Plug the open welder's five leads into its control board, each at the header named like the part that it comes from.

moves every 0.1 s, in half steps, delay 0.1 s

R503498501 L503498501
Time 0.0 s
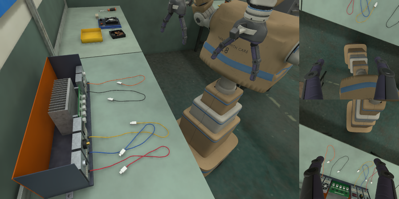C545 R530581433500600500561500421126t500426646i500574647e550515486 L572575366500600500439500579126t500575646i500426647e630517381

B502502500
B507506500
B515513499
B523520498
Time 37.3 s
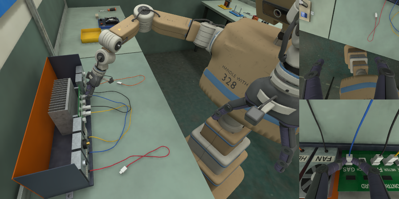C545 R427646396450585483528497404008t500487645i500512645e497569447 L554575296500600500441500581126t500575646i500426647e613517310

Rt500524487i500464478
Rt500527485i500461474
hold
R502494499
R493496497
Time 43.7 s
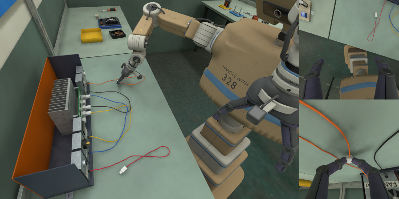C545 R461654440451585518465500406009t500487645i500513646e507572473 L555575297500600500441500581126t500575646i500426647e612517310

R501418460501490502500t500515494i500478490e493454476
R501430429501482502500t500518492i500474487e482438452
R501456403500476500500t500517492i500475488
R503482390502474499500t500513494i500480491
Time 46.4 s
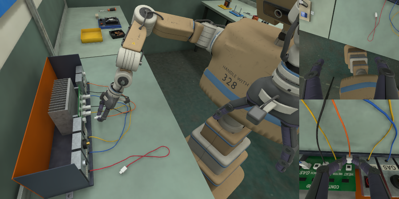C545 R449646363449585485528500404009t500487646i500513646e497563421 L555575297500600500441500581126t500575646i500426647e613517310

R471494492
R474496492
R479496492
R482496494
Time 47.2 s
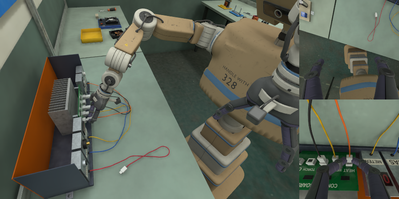C545 R439646361451586484529499404009t500487646i500513646e497565417 L555575297500600500441500581126t500575646i500426647e613517311

R482496494t500519491i500472485
R482496494t500522489i500468482
R485496495t500524487i500465479
Rt500527485i500461475
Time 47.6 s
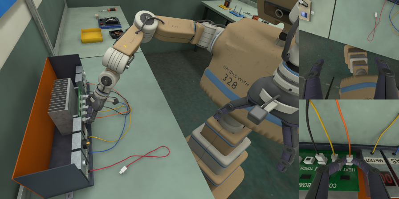C545 R438646360451586484529499404008t500488645i500513646e498566415 L555575297500600500441500581126t500575646i500426647e612517311

R486496497498502504500t500528483i500460473
hold
hold
R500494500
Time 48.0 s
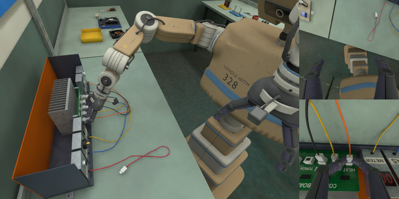C545 R438646360451586484529499404008t500488645i500513645e498566415 L555575297500600500441500581126t500575646i500426647e612517311

R511494503
R511496503
hold
Rt500522488i500466480
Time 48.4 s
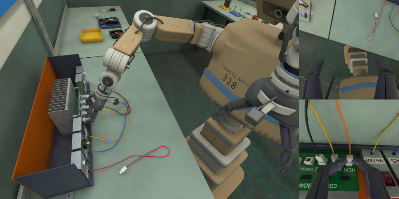C545 R438646360450585484528498404008t500488645i500513646e497566417 L554575296500600500441500581126t500575646i500426647e612517310

Rt500517492i500474487
Rt500519490i500470483
Rt500523488i500466480
Rt500527485i500461475
R499496498t500528484i500460473
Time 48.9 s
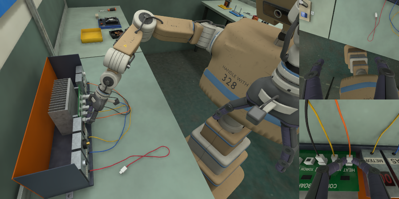C545 R438646360450585484528498404008t500488645i500513646e497566417 L554575296500600500441500581126t500575646i500426647e613517310

R492498498
R492498498t500525486i500462476
R494498499t500519490i500471484
R500498500t500507497i500489496
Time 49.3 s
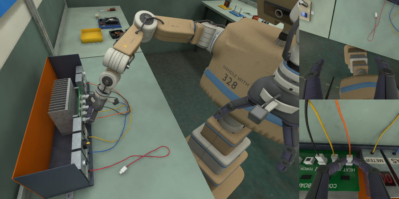C545 R438646360450585484528499404008t500488645i500513646e497566416 L555575297500600500441500581126t500575646i500426647e612517311

R506498501t500499500i500501500
Rt500497500i500503500
R506498501
hold
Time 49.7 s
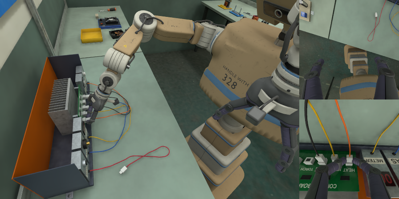C545 R438646360450585484528498404014t500485645i500515646e497566417 L554575296500600500441500581126t500575646i500426647e612517311

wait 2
R503496501
hold
R504496502
hold
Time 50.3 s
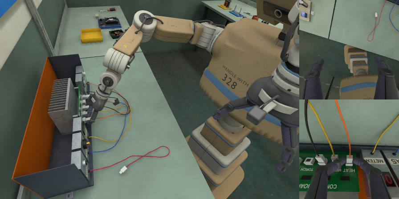C545 R438646360450585484528498404015t500484645i500516646e497566417 L555575297500600500441500581126t500575646i500426647e613517311

hold
hold
R504484500
R511470495500498500500
R527458483500494500500
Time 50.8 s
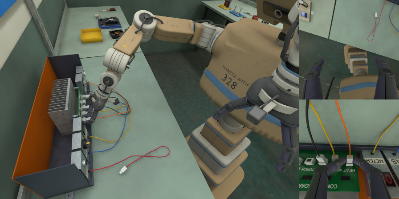C545 R439645361450585484528499404015t500484645i500516646e497565417 L555575297500600500441500581126t500575646i500426647e613517311

R543456467500488500500t500495500i500504500
R560470449500480500500t500495501
R575488435503476501500
R581498429501474502500t500498501
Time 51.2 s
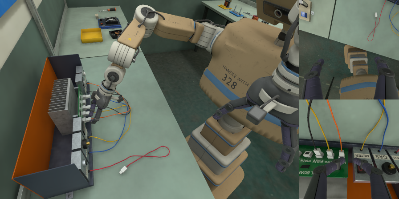C545 R448638352452585479538498408023t500480646i500519646e499561415 L555575297500600500441500581126t500575646i500426647e613517310

R580502427500474500500
R578504428500474500500t500499500
R578504428500474500500e517498455
R583504428500474500500
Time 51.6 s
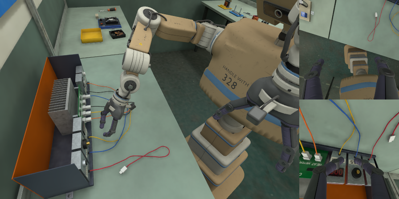C545 R464639337456585471555500416025t500479646i500520646e501561407 L555575297500600500441500581126t500575646i500426647e612517311

R579504430500474500500
R576510429500474500500
R569522432500476500500
R546538446500482500500
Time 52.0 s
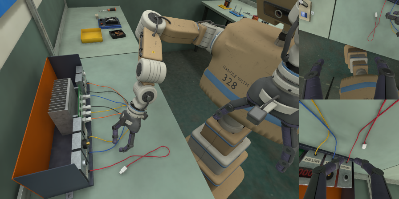C545 R480642322462585463569500428025t500479646i500520646e505562397 L555575296500600500441500581126t500575646i500426647e612517311

R526552463500488500500
R509544480
R502528492498498501500
R500510500e502506496
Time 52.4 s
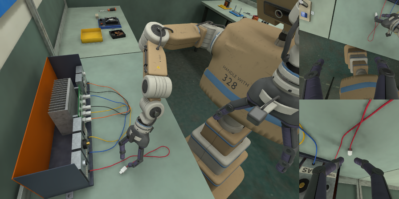C545 R485651315465585461574500433025t500479646i500520646e507569392 L555575296500600500441500581126t500575646i500426647e612517311

hold
hold
hold
hold
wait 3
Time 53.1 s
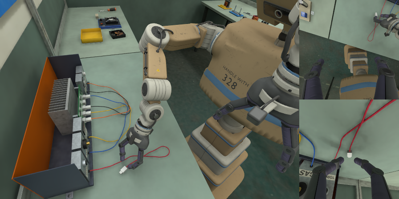C545 R485652315465585461574500433025t500479646i500520646e507569392 L555575296500600500441500581126t500575646i500426647e613517311

hold
R498502497
R494508490
R493518485
R493522488
R495522491
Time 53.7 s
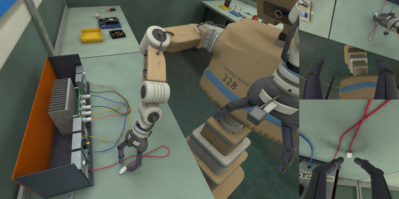C545 R483655312465585461574500433025t500479646i500520646e508572389 L555575296500600500441500581126t500575646i500426647e613517311

R499520494t500505500i500496501
R501514497
R500508500t500505500i500496500
Rt500505500i500494500
